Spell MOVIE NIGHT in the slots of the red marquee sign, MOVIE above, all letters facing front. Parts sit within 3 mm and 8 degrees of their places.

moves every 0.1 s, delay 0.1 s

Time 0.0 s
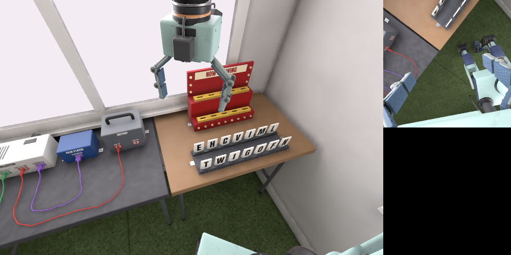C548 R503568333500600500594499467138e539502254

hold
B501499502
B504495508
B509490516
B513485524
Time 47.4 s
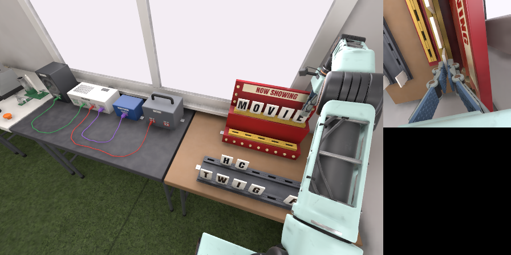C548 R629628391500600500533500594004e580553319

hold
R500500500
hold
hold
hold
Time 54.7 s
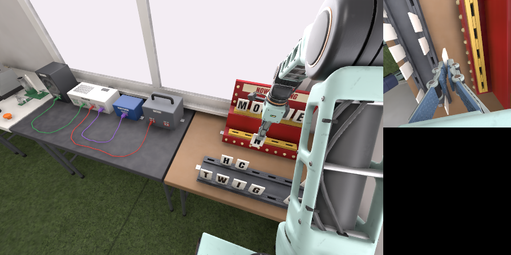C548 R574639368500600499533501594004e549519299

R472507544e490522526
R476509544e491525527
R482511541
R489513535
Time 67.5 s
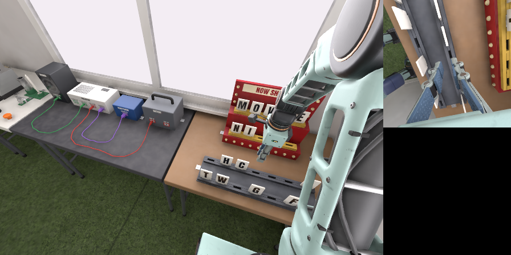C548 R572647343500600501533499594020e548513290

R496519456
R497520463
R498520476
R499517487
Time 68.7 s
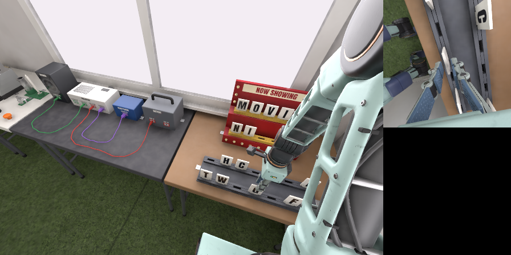C548 R570664323500600500533500594020e552514291

R500510500
R500505500
hold
hold
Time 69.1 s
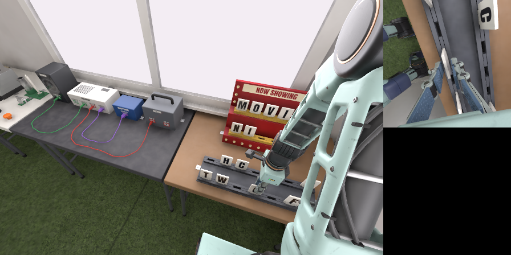C548 R570668323500600500533500594020e554516294

R500500500500500500480
hold
hold
hold
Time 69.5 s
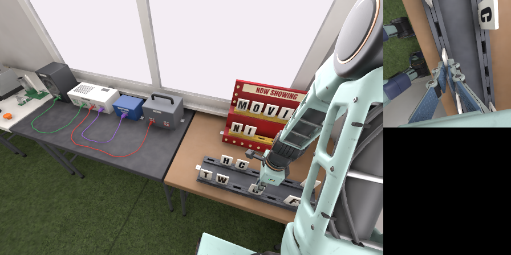C548 R570668323500600500533500594005e554516294

hold
hold
R500498500
R500492500
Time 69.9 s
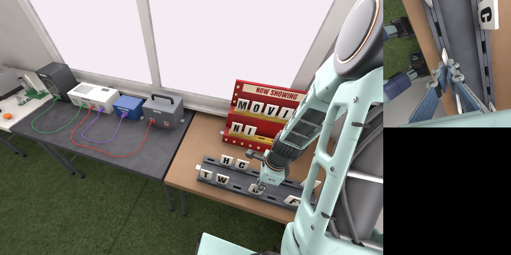C548 R570668323500600500533500594004e554516295

R500483500
R501470502
R502461506
R505457515
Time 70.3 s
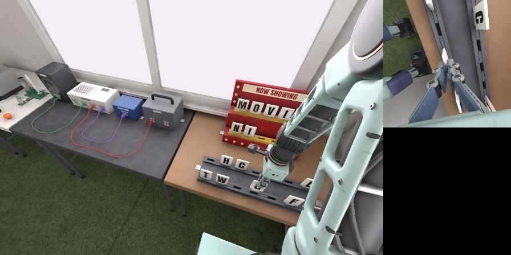C548 R570658323500600500533500594004e551512288

R509459526
R513466538e496501500
R515476546e499508517
R516487550e503513528
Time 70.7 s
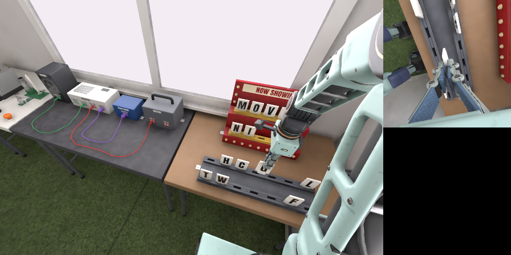C547 R575641336500600500533500594004e548508280

R518494552
R518500552
R518503552
R517507551
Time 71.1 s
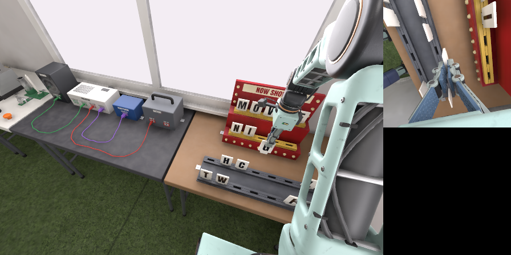C548 R583639359500600499533501594004e551516294

R517509550
R516513546
R513515539
R509514528e505524521
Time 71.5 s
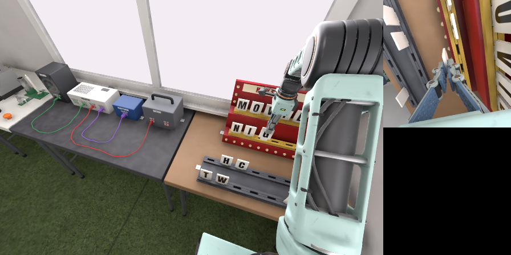C548 R590643380500600499533501594004e556529310

R505512517
R502507508
hold
hold
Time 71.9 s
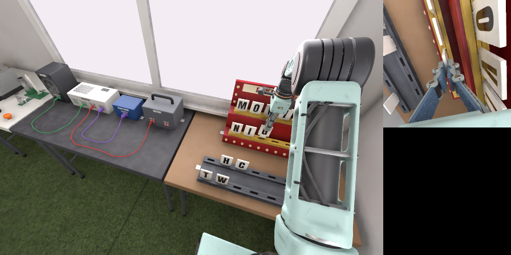C548 R592647386500600500533500594004e558537316

R500500500
hold
R500502500
R500505500
R500506500
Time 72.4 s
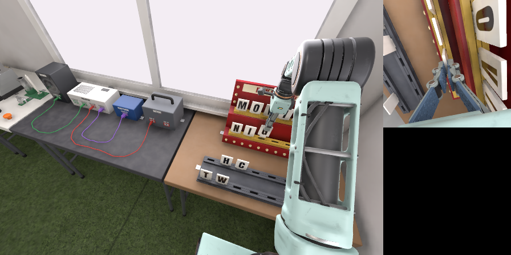C548 R592648386500600500533500594004e558537317

R500505500
R500505500
R500506500
R500506500
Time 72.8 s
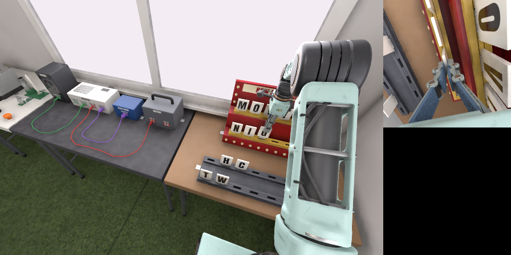C548 R592651386500600500533500594004e559538317

R500505500
R500505500
R500505500
R500505500
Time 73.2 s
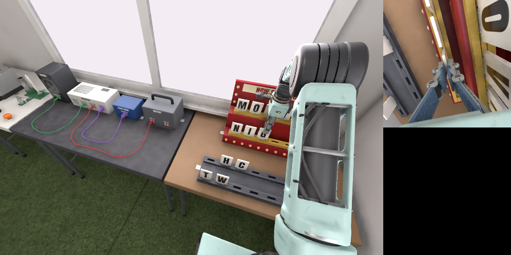C548 R592653386500600500533500594004e559539318

R500503500
hold
hold
R500501500500500500514
hold
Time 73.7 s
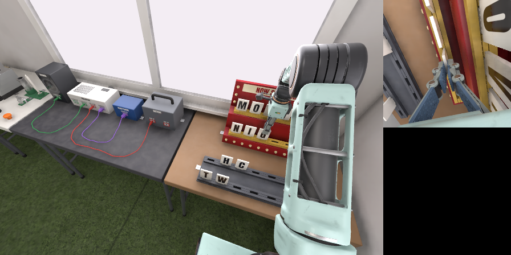C548 R592654386500600500533500594004e559540318

hold
hold
R500500500
hold
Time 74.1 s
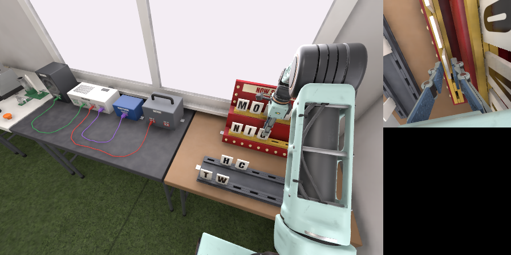C548 R592654386500600500533500594020e559540318

R500496500
R500488500
R498478499
R494470497
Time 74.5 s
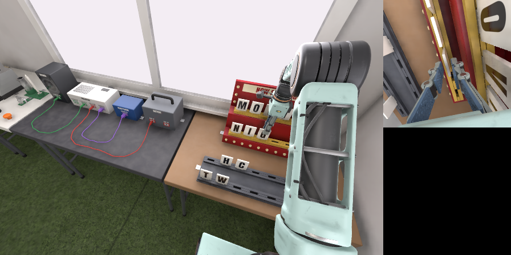C548 R592650386500600500533500594020e559539318

R483472490
R468483481
R458496475
R456504474
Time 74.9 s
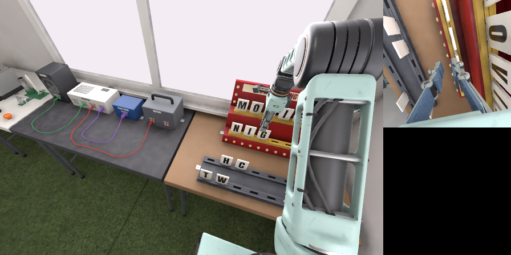C548 R582641380500600500533500594020e554530311

R457508474e477485484
R457511474e478488486
R458515474e481490488
R459518475
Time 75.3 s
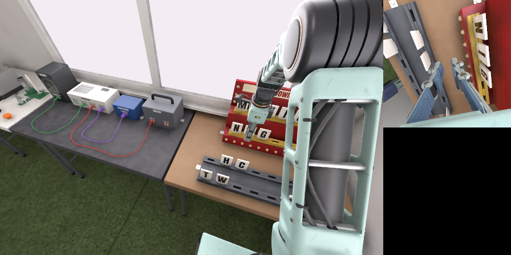C548 R562645369500600500533499594020e544522303

R462521478
R468522481
R477522486
R487519492
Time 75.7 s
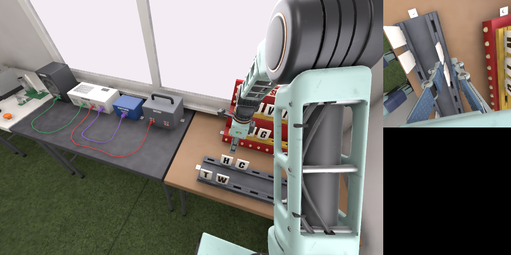C548 R547654359500600500533500594020e537520301

R495513497
hold
hold
R500499500
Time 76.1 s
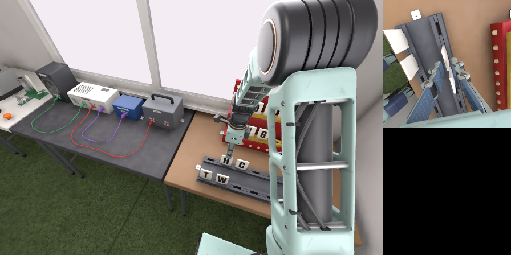C548 R545659358500600500533500594020e535522303

hold
R499503500
R499507500
R499511499
R500515499
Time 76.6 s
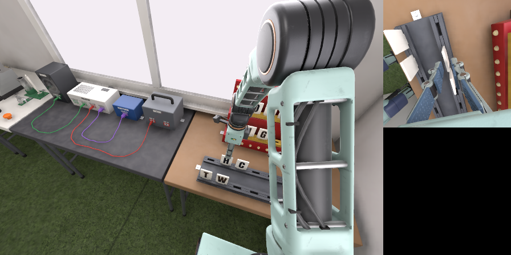C548 R544660358500600500533500594020e535522304

R500516500
R501512500
R501507500
hold
